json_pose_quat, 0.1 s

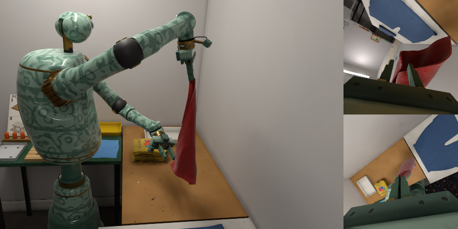R 523 -179 648, 24 7 -97, -33 -93 -15, 3. L 464 -134 259, 21 -94 -27, 93 28 -24, 37. Base. Camera 246 -1241 878, 18 92 -34, 98 -17 7
{"right": {"position": [0.523, -0.179, 0.648], "rotation": [0.056, -0.976, 0.176, -0.113], "gripper": 0.003}, "left": {"position": [0.464, -0.134, 0.259], "rotation": [0.420, 0.414, 0.682, -0.433], "gripper": 0.037}, "base": [0.000, 0.000, 0.000]}

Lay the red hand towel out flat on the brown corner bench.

{"right": {"gripper": 0.005}, "left": {"position": [0.466, -0.147, 0.256], "rotation": [0.414, 0.407, 0.687, -0.437]}}
